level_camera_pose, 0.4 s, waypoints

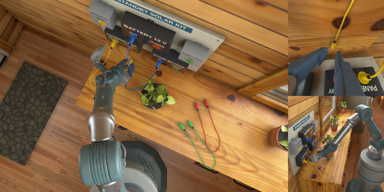R -88 1091 323, 26 76 60, -74 -25 63, 24. Base. Camera 1154, 0 99 14, 100 0 0
R478773331526576560426475563024 B500500500

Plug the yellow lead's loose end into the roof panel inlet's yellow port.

R479784335526576560426476563024
